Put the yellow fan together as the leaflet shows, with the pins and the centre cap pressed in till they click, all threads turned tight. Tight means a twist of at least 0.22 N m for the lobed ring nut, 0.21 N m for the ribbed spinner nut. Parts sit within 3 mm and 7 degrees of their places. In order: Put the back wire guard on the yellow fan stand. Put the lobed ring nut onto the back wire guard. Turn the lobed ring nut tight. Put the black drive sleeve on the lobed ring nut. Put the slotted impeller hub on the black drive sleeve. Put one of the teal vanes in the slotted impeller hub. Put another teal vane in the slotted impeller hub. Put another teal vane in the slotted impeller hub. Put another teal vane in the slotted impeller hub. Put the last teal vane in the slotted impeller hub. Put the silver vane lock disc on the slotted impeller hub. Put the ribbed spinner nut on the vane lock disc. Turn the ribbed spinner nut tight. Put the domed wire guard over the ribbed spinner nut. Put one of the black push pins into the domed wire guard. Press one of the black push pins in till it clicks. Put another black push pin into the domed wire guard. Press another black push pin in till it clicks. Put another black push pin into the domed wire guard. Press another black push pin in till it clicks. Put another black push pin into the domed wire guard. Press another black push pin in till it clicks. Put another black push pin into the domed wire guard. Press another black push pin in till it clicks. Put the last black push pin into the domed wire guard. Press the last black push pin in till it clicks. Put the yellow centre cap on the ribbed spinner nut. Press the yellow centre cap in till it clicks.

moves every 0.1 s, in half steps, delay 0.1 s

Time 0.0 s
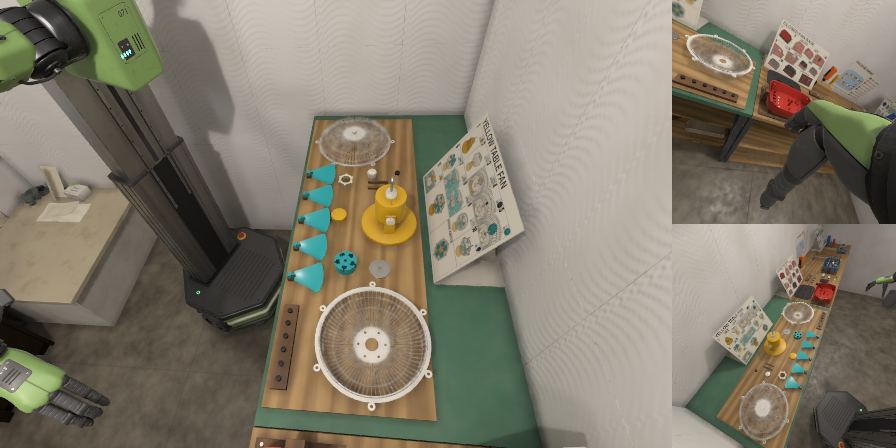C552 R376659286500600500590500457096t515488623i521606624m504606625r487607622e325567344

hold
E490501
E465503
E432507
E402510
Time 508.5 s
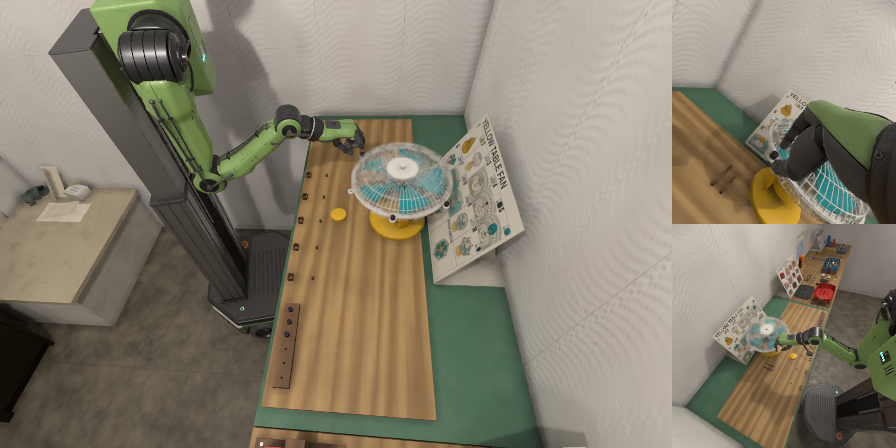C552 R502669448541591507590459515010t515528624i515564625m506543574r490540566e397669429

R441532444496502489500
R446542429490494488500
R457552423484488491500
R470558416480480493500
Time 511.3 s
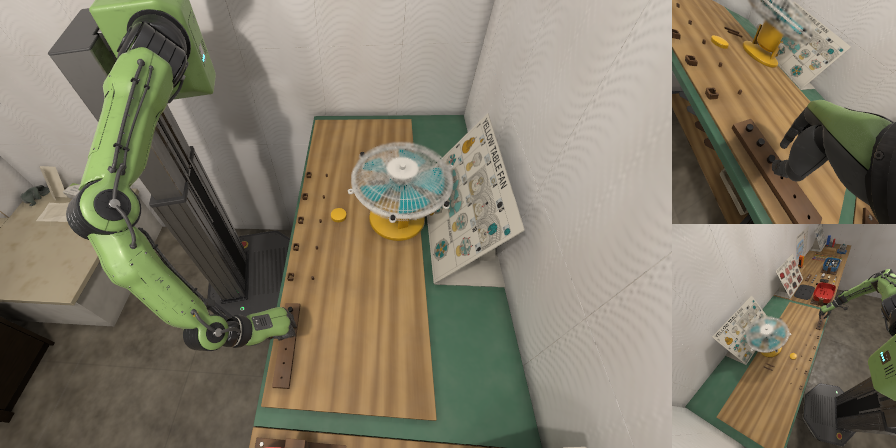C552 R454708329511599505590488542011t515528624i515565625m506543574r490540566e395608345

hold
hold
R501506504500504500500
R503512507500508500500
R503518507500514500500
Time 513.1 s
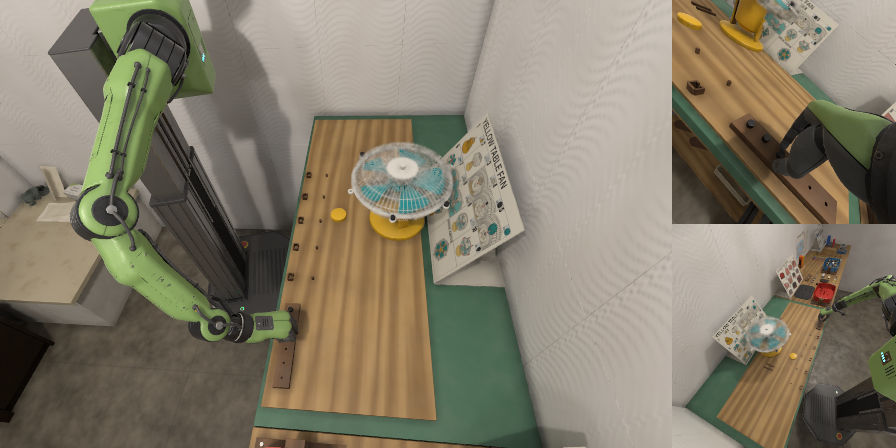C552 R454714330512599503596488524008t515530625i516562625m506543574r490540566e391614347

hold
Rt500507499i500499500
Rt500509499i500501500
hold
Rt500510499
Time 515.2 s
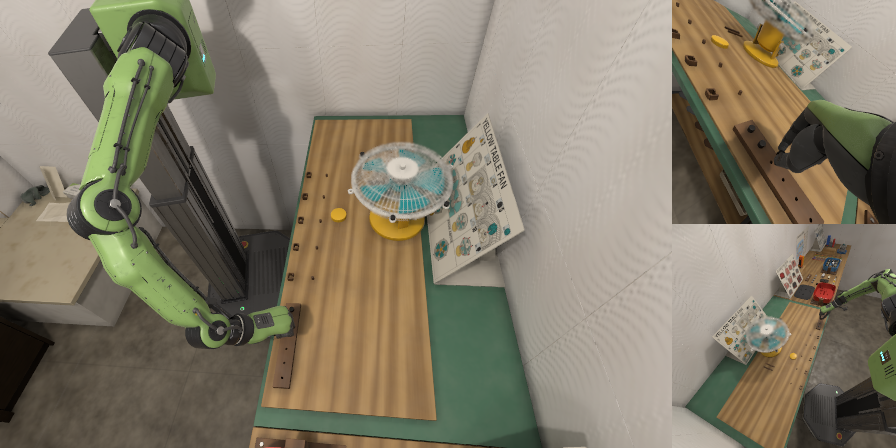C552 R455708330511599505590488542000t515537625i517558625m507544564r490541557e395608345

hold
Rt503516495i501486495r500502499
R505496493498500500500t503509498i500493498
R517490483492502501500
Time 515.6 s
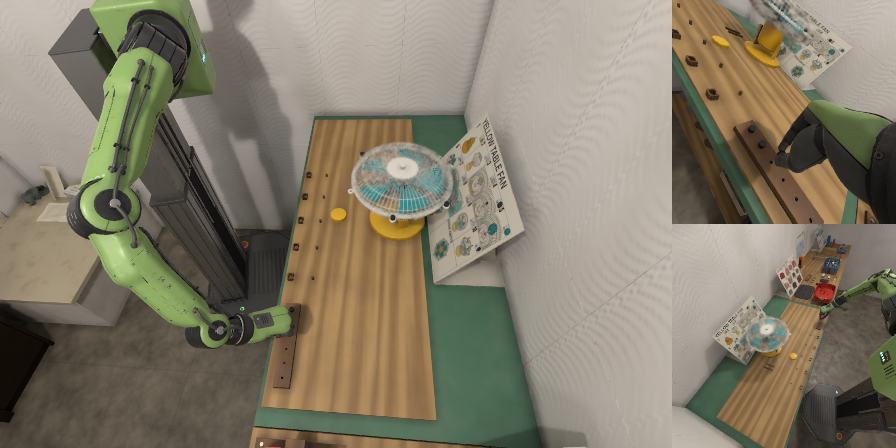C552 R455708330511599505590488542000t514537625i516558625m507545563r490543556e395608345

R535486467484504503500t503509497m500500501
R550482452476510502500r500500501
R555482445472516501500
R554482443471520499500
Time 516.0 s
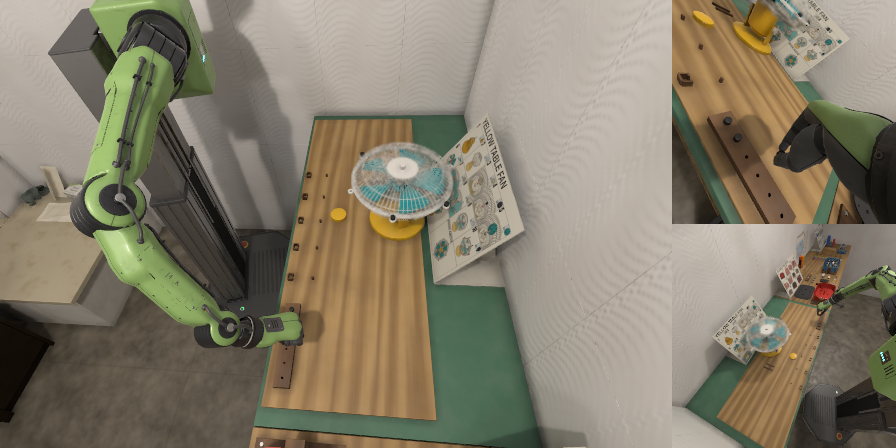C552 R463705321509599491592495539000t516537625i516559626m507545563r490543556e399605344

R549482446473522497500t501510497i502490497
R543482447475524495500t501511496i502488496
R539482450474524493500t501512496r500500499
R536482455476526492500i502487495m500500499
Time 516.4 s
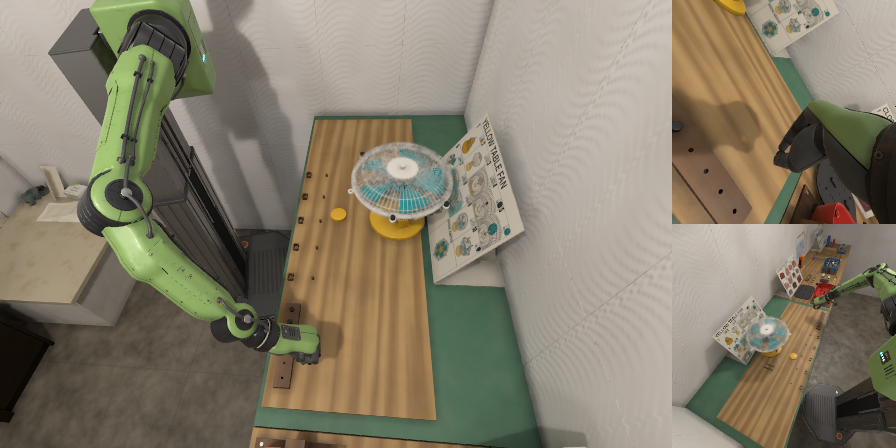C552 R472701310509596473597498526000t516537625i516559626m507545563r490543556e404603343

R533480457478528492500t501514496i502485495
R529478460478528492500t501514495
R526476463480528492500t501515495
R522474465482530491500i503485494
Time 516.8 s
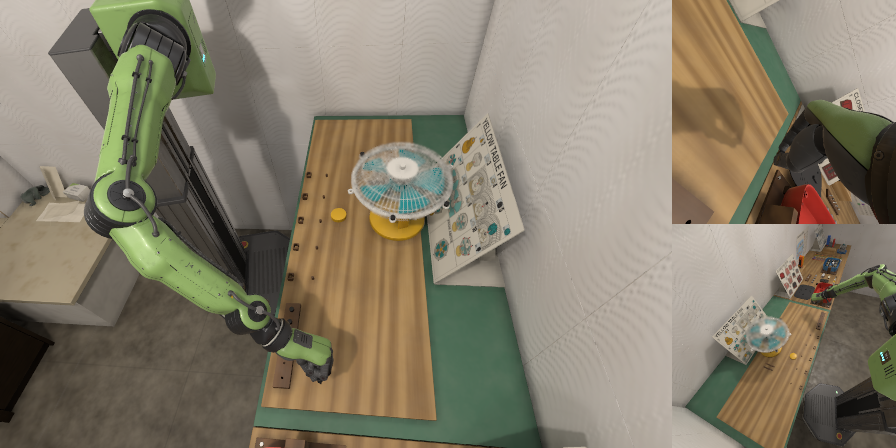C552 R479696299506589454600495504000t516537625i516559626m507545562r490543556e405604344

R520472468482532491500
R516472468484530491500t502516495i503484494
R515472471486530488500t502516494
R513470473488532488500i502484494
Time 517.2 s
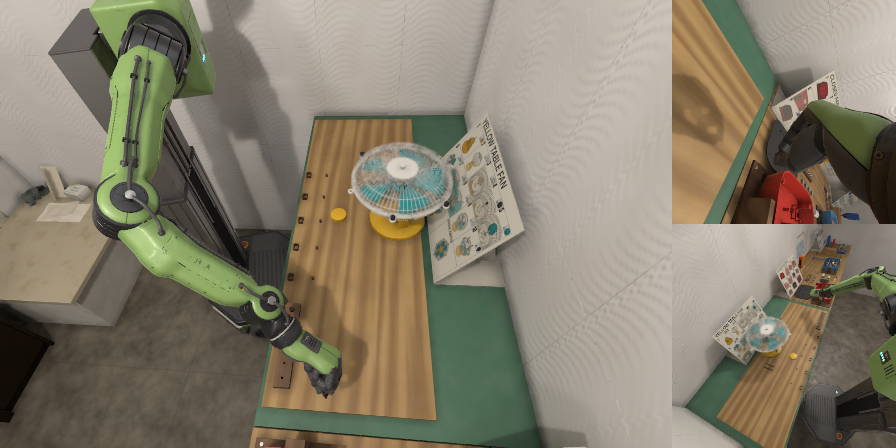C552 R483690291500583444598487482000t516537625i517558625m507545562r490543556e406606344

R512470475488532488500t502517494
R509468474490532488500
R507468474492532487500
R506466477492532487500
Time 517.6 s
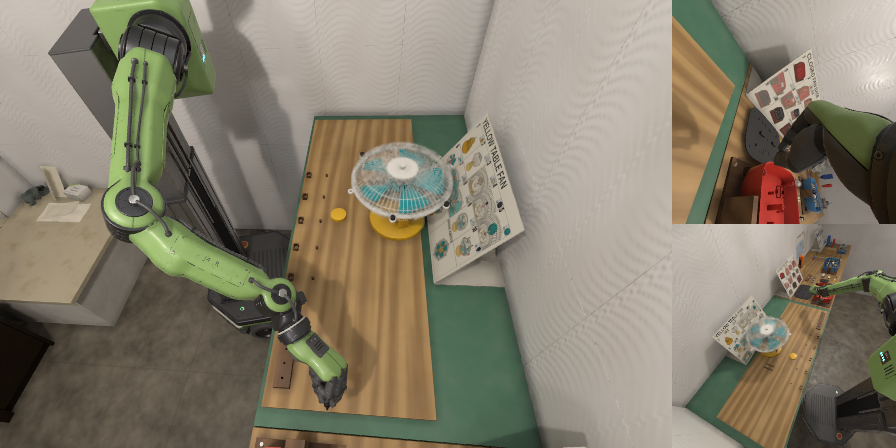C552 R485684286494579439591478464000t516538625i517559625m507545562r490543556e407610346

R504468479494532489500
R502466479495534487500
R498466480495534487500
R496466478498534488500
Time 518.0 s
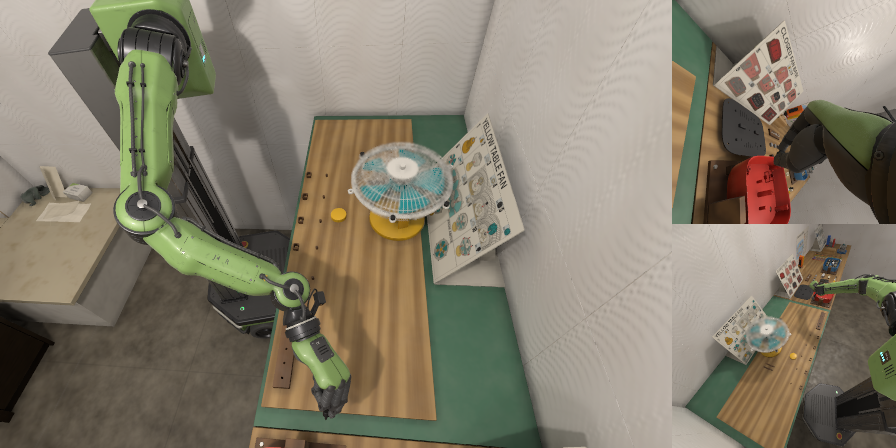C552 R485677281485577438574467441000t516538625i516559625m507545562r490543556e410615347

R494470479498532488500
R490472479500532488500
R486472482500534488500
R486472482502534487500
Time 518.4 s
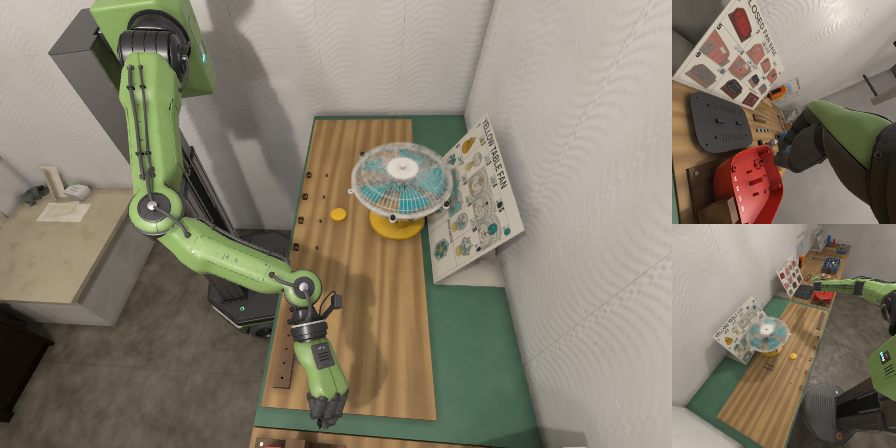C552 R483671276477578442555461426000t516538625i516559625m507545562r490543556e415617349

R485472483502534487500
R483472485502534487500
R481472485502532489500
R481470487504532489500
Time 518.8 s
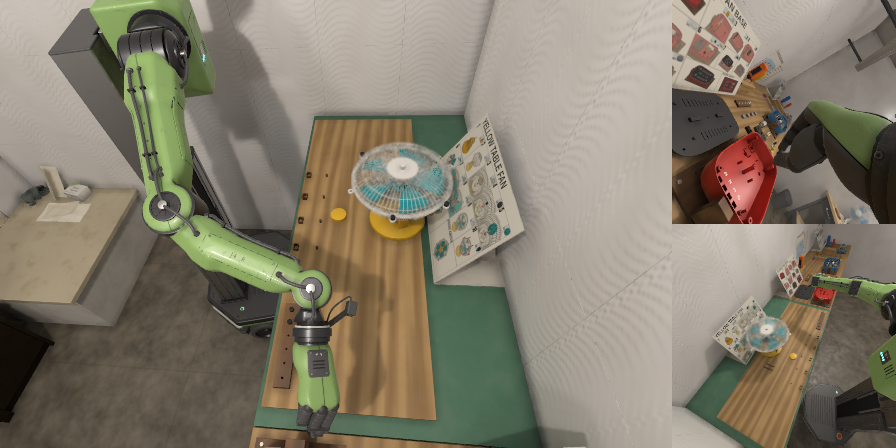C552 R480665273471582450530459414000t516538625i516559625m507545562r490543556e420618351

R479470488504534489500
R478470490504534487500
R476468490504532487500
R476468490506532489500
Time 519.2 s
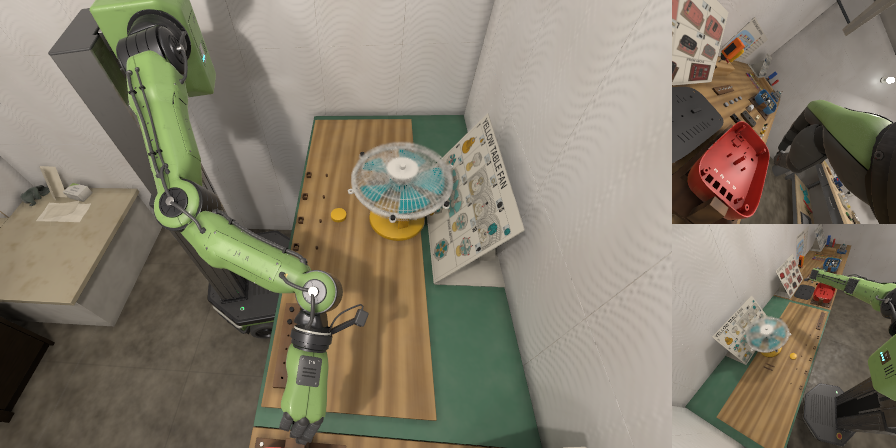C552 R476659271468586461505460408000t516538625i516559625m507545562r490543556e426617352

R474466493508532486500
R473466495508532486500
R473466495508532486500
R471466495508532486500
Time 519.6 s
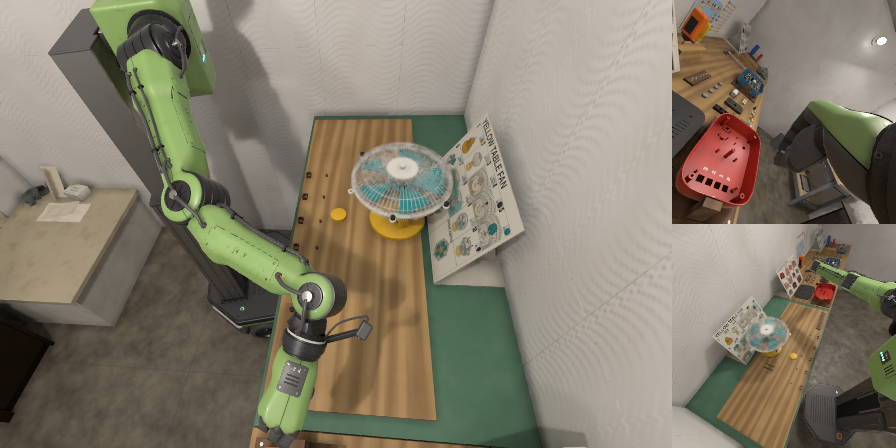C552 R471653269469591472482465408000t516538625i516559625m507545562r490543556e432613352

R469464496508532486500
R469464498507530484500
R469464498507530484500
R467464500509530484500t502516494i502483493
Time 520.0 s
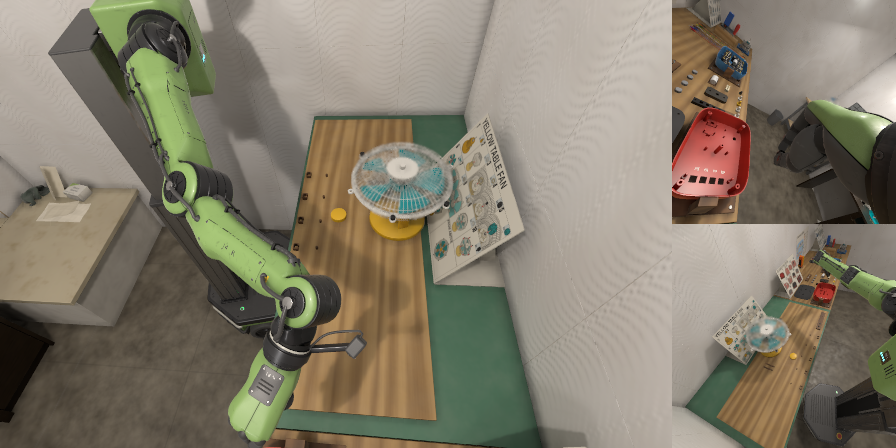C552 R464646269475596486455475414000t516538625i516559625m507545562r490543556e435606352

R465462500509530482500
R465464500509528482500
R465464500509528482500
R468468502509526482500
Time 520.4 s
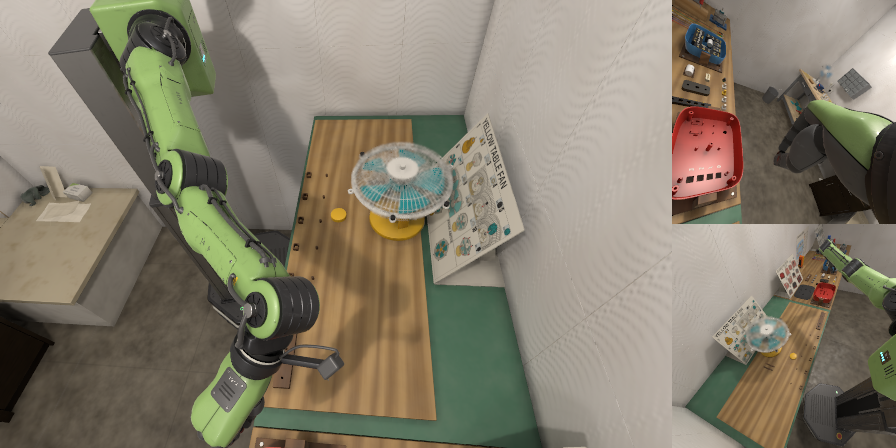C552 R457638269486599496435488425000t516537625i516558625m507545562r490543556e436598350

R474474501507520484500
R482482501506514489500
R490488502503508493500
hold
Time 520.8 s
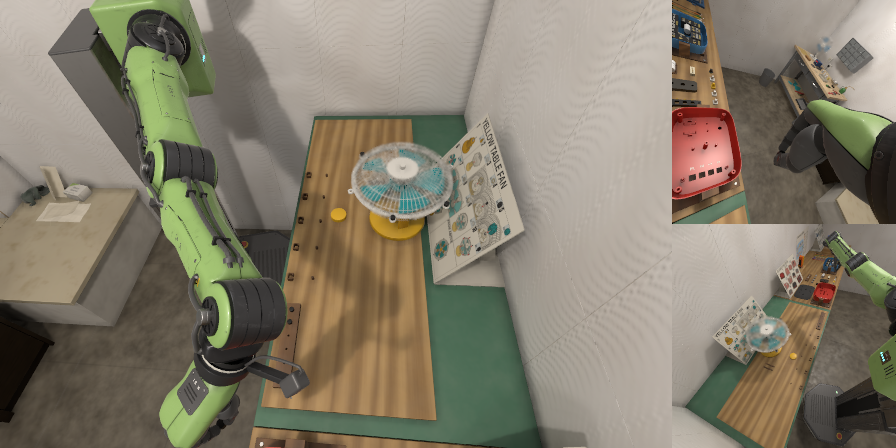C552 R453633269497600502425499434000t516537625i516558625m507545562r490543556e435592349

hold
hold
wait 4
B499500503
B497500514
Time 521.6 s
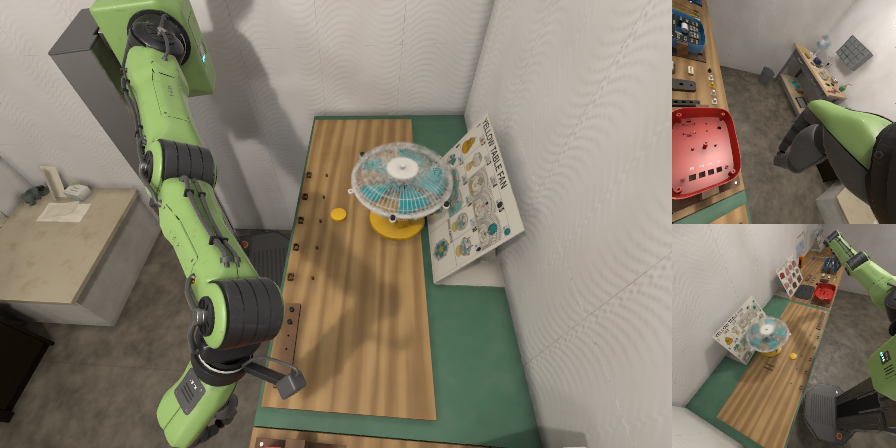C552 R453633269497600503425499434000t516537625i516558625m507545562r490543556e434591349

B493500530
R503500504 B489500546
B486499557
R502498504 B484499567
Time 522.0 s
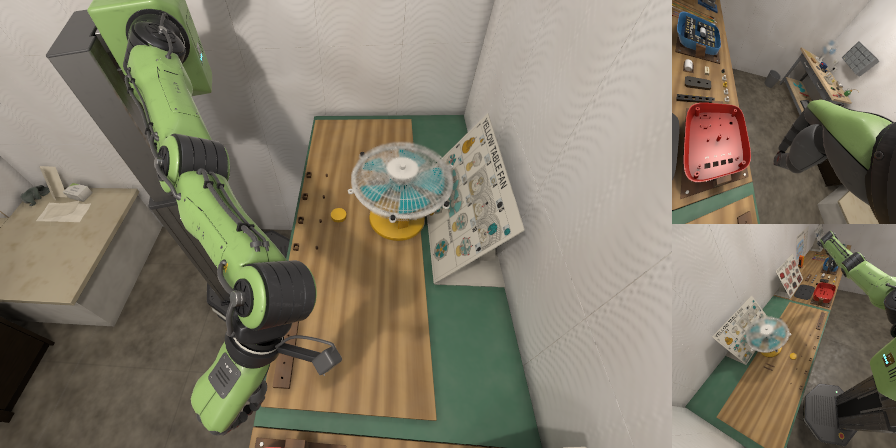C552 R462633273497600503429500430000t516537625i516558625m507545562r490543556e441592353

B483499571
R500500502 B482499572
B483499571
B484499567
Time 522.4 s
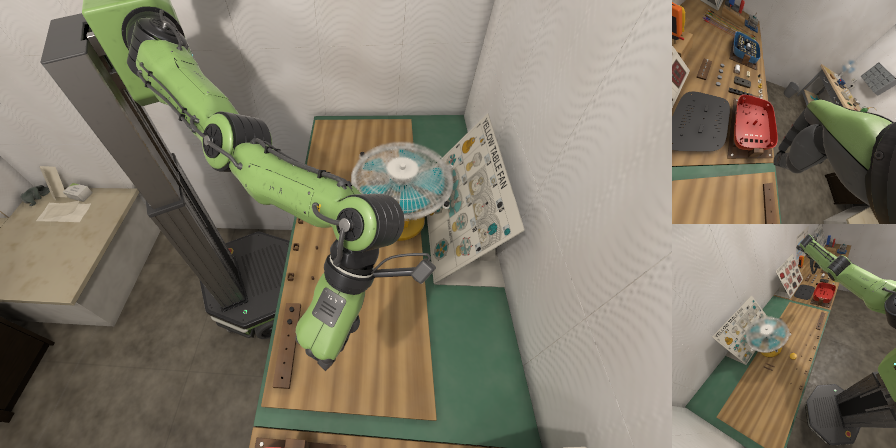C552 R492633293496600502444499417000t516537625i516558625m507545562r490543556e456592367

B486499557
R500498500 B489499545
R499498498 B493500530
R497500497502500499500 B497500515
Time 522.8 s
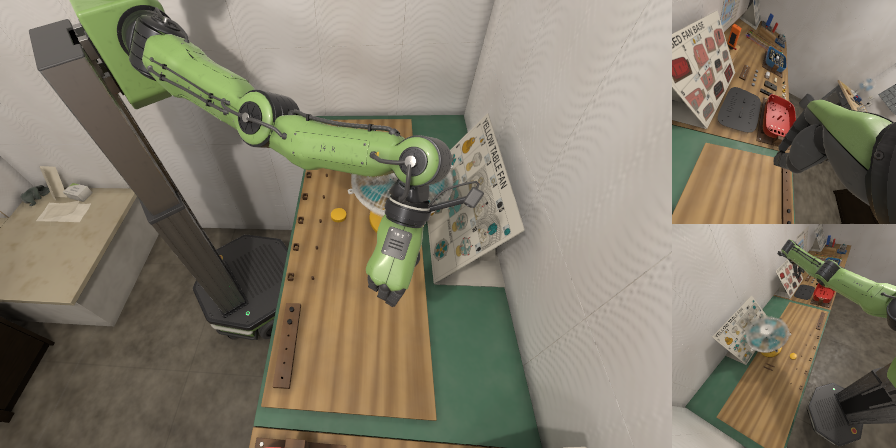C552 R516633316496600501460499408000t516537625i516558625m507545562r490543555e466592380

R497500495 B499500508
B500500514
R501500503 B500500529
B500500544
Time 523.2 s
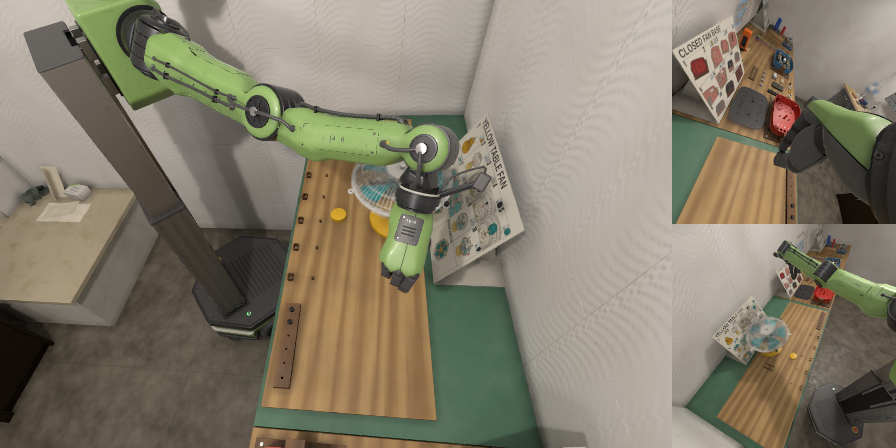C552 R522633323496600502465501406000t516537625i516558625m507545562r490543555e468591384

B500500555
R502498507 B500500564
B500500571
R499500502 B500500575
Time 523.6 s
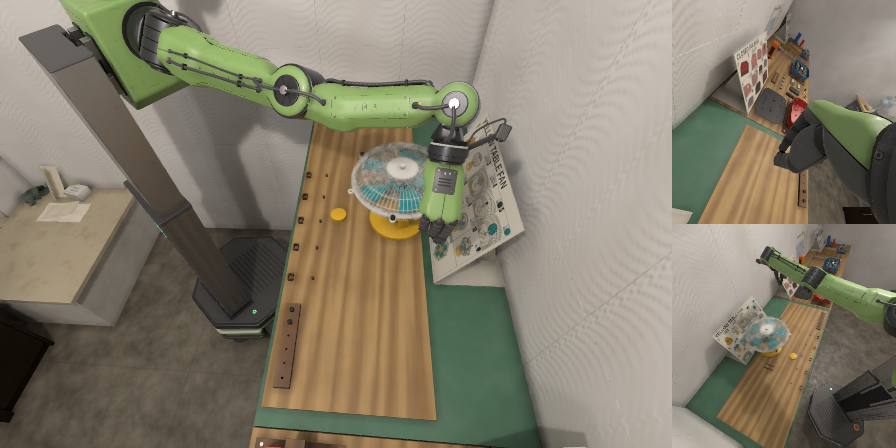C552 R539633346496600502478501403000t516537625i516558625m507545562r490543555e479591401

B500500576
B500500574
B500500569
B500500562
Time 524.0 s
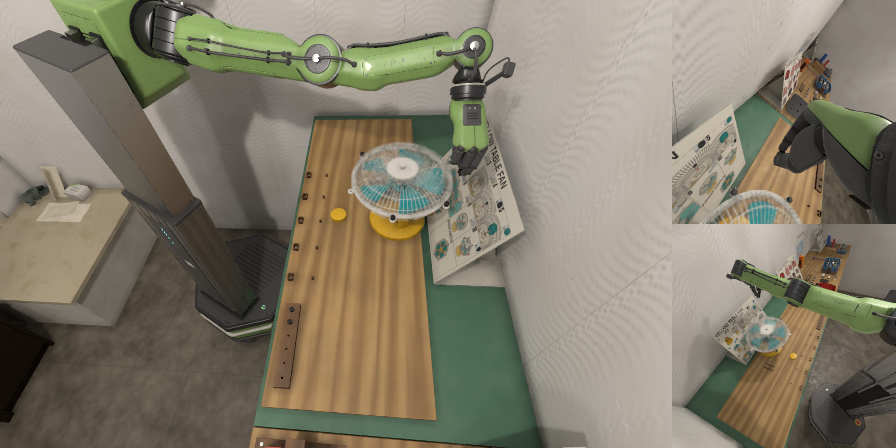C552 R561633393496600500503500400000t516537625i516558625m507545562r490543555e489591429

B500500553
B500500541
R499498496 B500500527
B500500514
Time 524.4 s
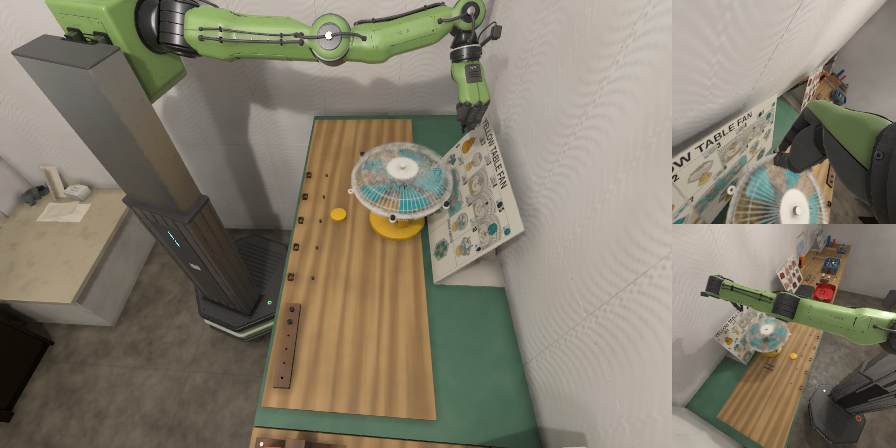C552 R569633426496600499519500402000t516537625i516558625m507545562r490543555e492591450

R499500493
hold
hold
hold
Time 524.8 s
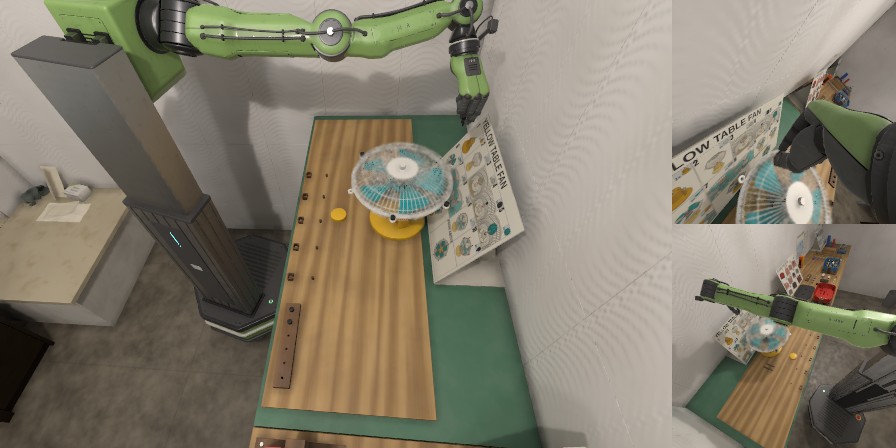C552 R570633431496600500521500402000t516537625i516558625m507545562r490543555e492591453

hold
R498500501t502516495i503483493
R500510500e500510500
R500526500e500526500
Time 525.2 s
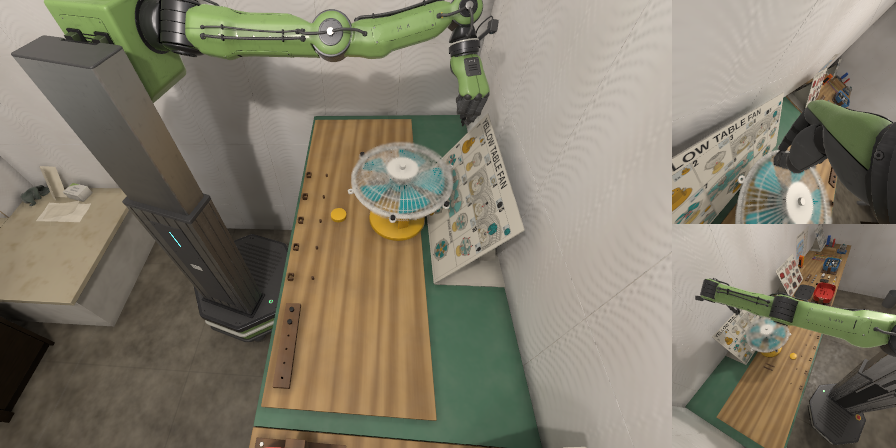C552 R570633431496600500521500402000t516537625i516558625m507545562r490543555e492591453

R500540500e500540500
R500550500e501546502
R498552501e500546503
R498548501e500544503
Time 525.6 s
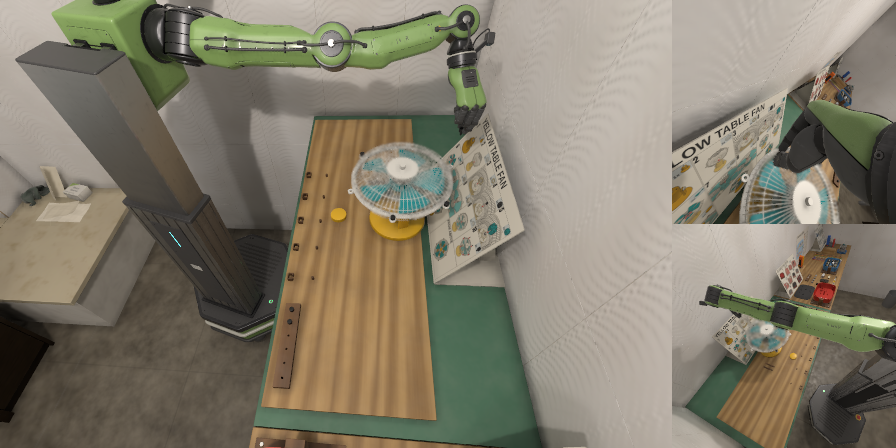C552 R570640430496600500521501402000t516536625i516557625m507545562r490543555e492599453

R497542500e500542500
R499540498e500542500
R499542498e500542500
R500542500e500542500
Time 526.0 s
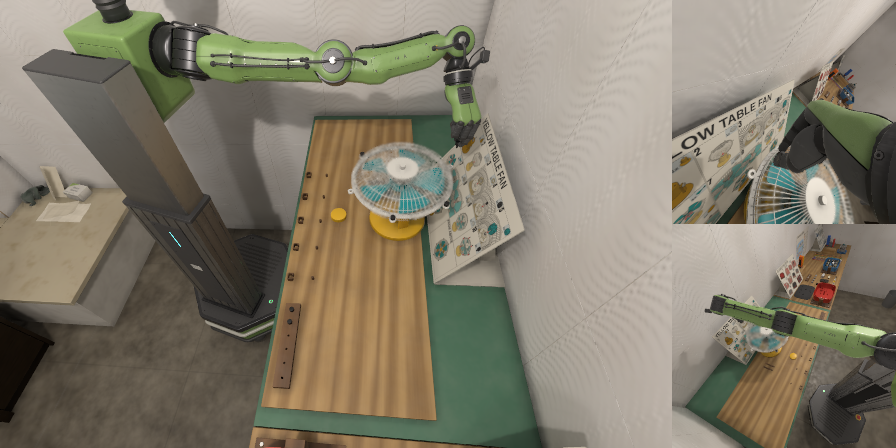C552 R570651431496600500521501402000t516536625i516557625m507545562r490543555e492608453

R498536501e500542500
R498526501e500538497
hold
hold
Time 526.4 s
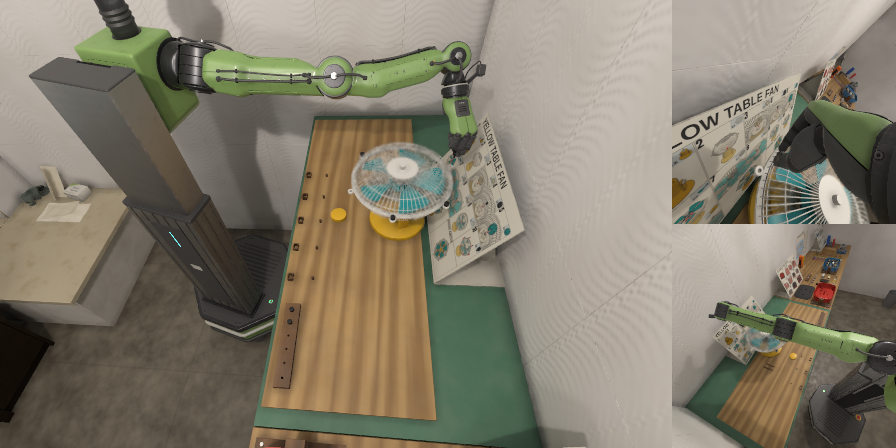C552 R570659431496600500521500402000t516536625i516557625m507545562r490543555e492617453

hold
hold
hold
R500506510
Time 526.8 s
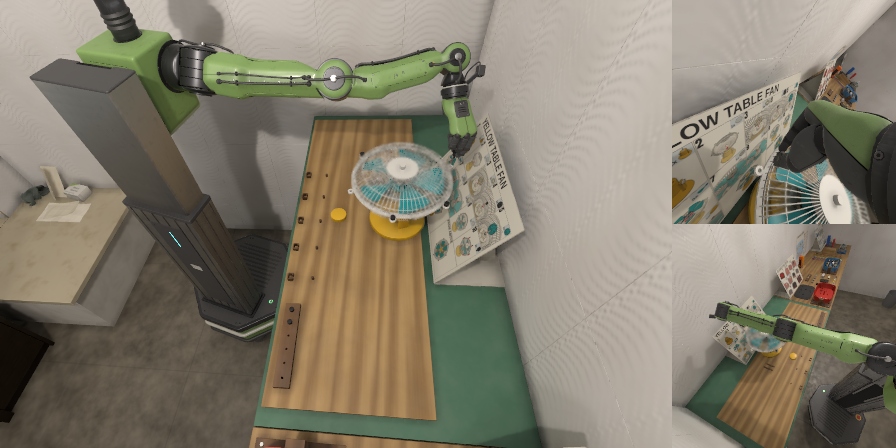C552 R570659430496600500521501402000t516536625i516557625m507545562r490543555e492617453

R501510517500498500500
R500518516
R499526508
R500526503500502500500
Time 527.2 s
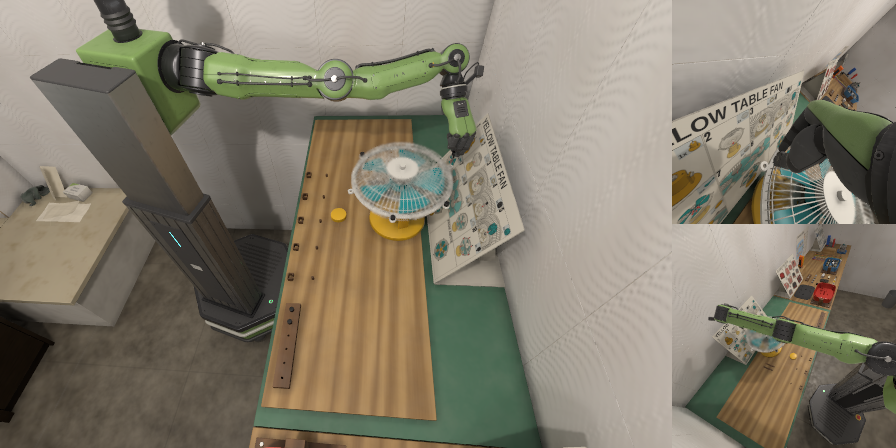C552 R570661433496600500522501402000t516536625i516557625m507545562r490543555e492618454

R500520500
hold
hold
hold
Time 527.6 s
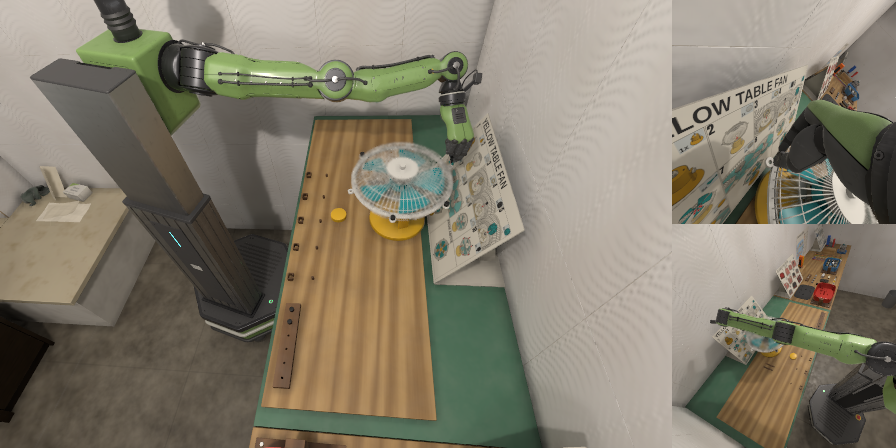C552 R570666433496600500521501402000t516536625i516557625m507545562r490543555e492619455

R500500500
hold
R501502502498496501500
R500504503498490504500
R501506504501486507500
R501508504501484507500
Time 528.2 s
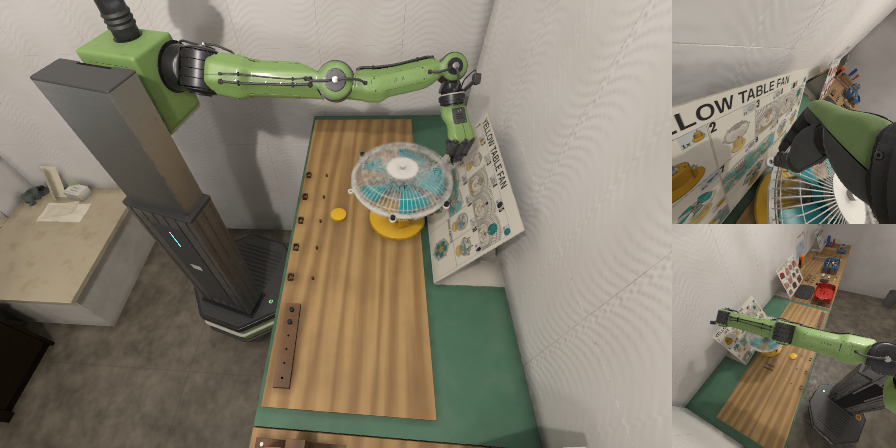C552 R570666434494600499524500403000t516536625i516557625m507545562r490543555e492620455

R501508504501486507500
R500510503499488506500
R500510500
R499510498
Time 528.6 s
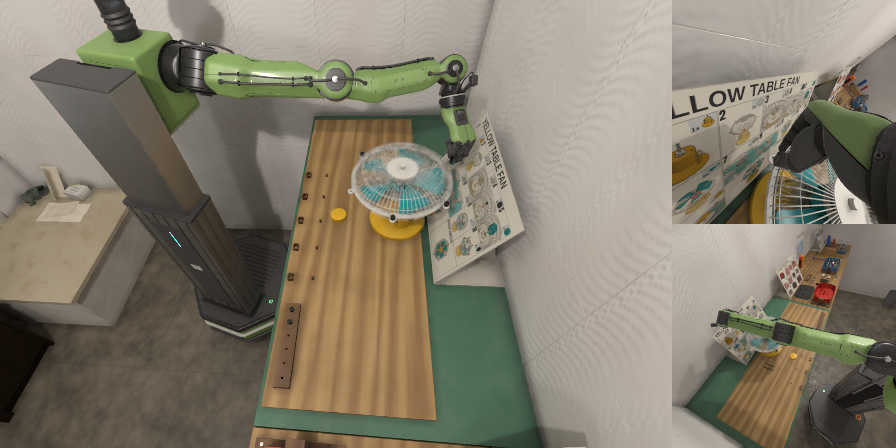C552 R570668434489599498534502406000t516536625i516557625m507545562r490543555e492620456

R499506498
hold
hold
R497502500503502500500
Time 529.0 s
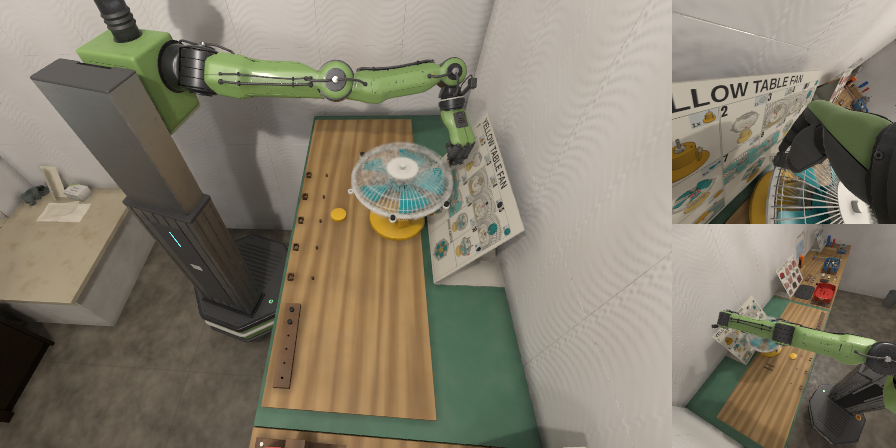C552 R570669434489599498535502406000t516536625i516557625m507545562r490543555e492620456

R496506498
R497506497
R497506497
R499506498
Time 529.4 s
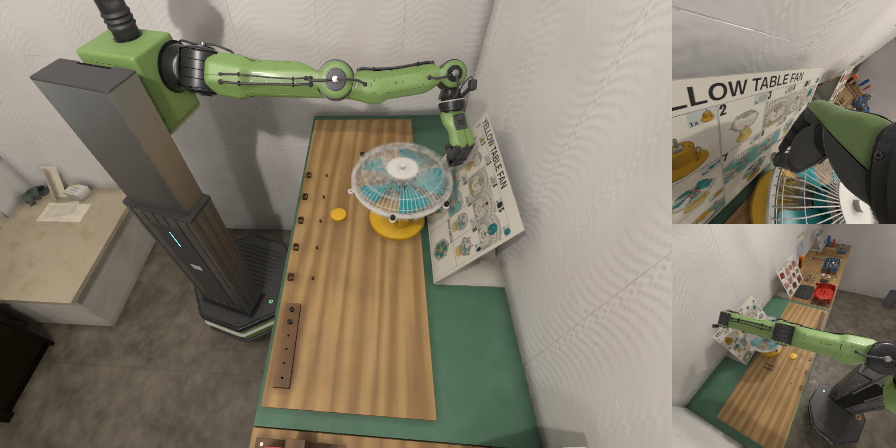C552 R570670434489599499534503406000t516536625i516557625m507545562r490543555e492620456

Rt502518493
R499504498
hold
Rt502521493i503481492
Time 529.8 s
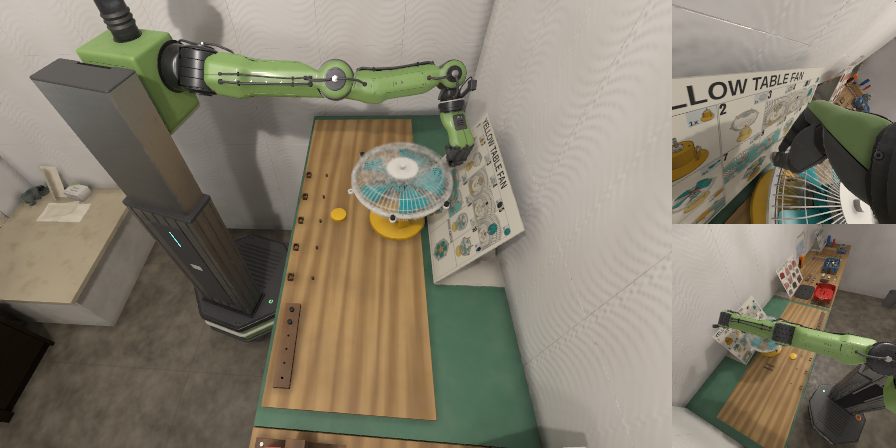C552 R570671434489599499534503406000t516536625i516557625m507545562r490543555e492620456

R500508500t502523491i504479490
R502514499500498500500i504478490
R502516499t503524491
R500516500
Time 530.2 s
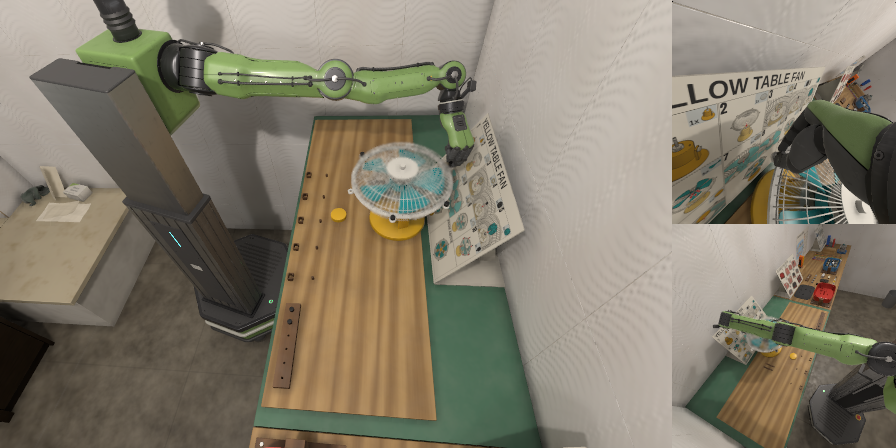C552 R570671434489599499534503406000t514537625i518556624m507545562r490543555e492620457

hold
Rt507523491
R500510500
R500508500
hold
Rt508523491
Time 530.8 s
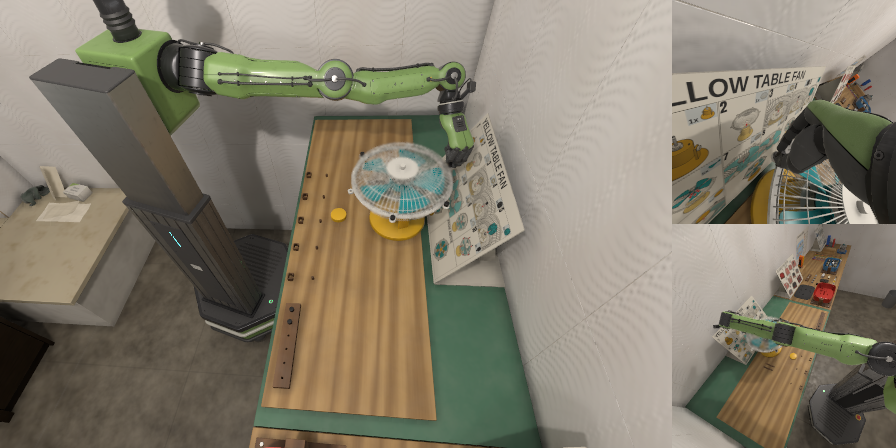C552 R570672434489599499534503406000t513537625i519556624m507545562r490543555e492620457

hold
hold
R504508499501496502500t509524491
R506510501501494502500
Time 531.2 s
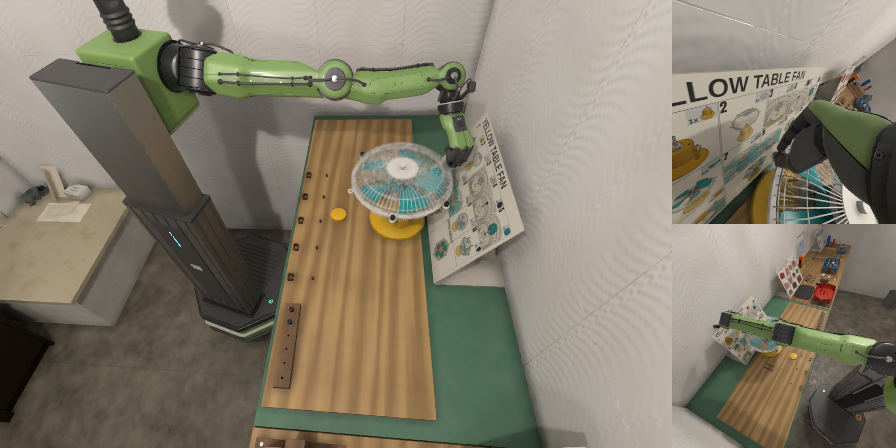C552 R570672434489599499535503406000t514537625i519556624m507545562r490543555e492620457

R504512499
R503514500
R500514500
hold
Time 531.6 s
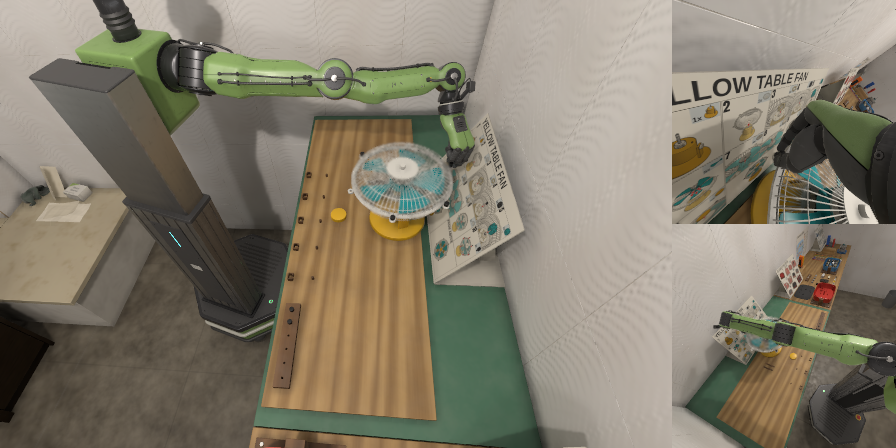C552 R570672434489599500537504407000t515537625i519556624m507545562r490543555e492620457

R502510499
R502508499498500501500
Rt508524490
hold
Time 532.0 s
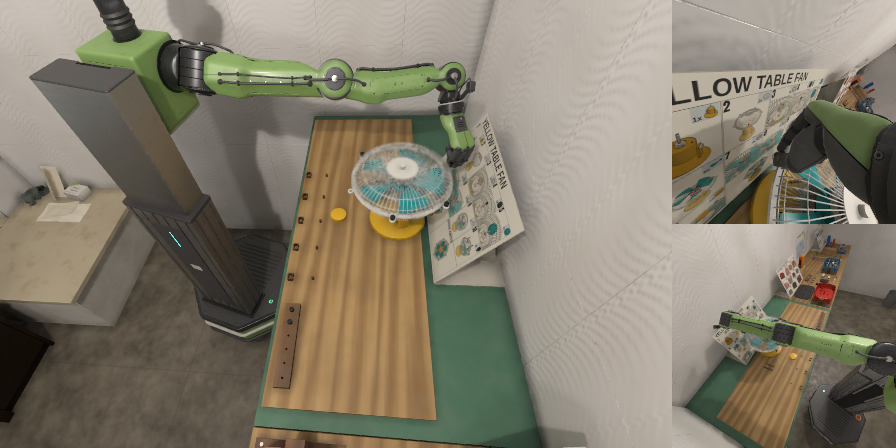C552 R570672434489599499537504407000t516536625i519556624m507545562r490543555e492620457

hold
Rt503513496i500489496
Rt498500500i500499500
Rt498499500i500501500
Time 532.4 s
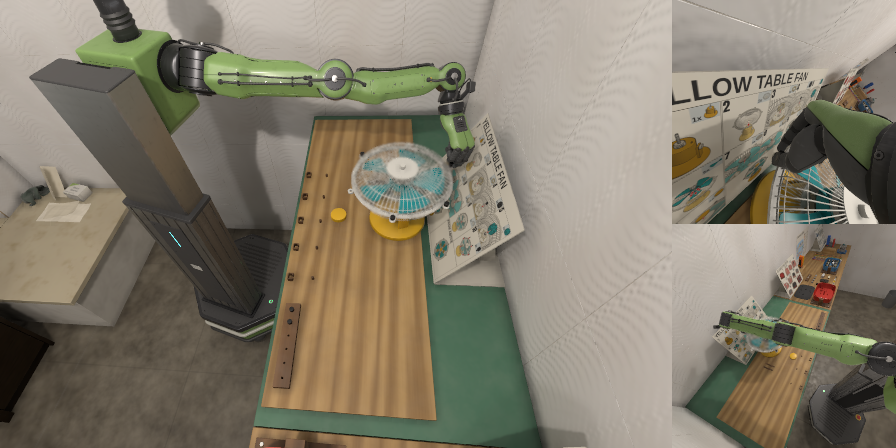C552 R570672434489599499537504407000t518536625i518556625m507545562r490543555e492620457

Rt499498500i501503500
Rt499497500i500504500
Rt499493499i499507500m500499503r500499502
Ri498505501m500499507r500499505
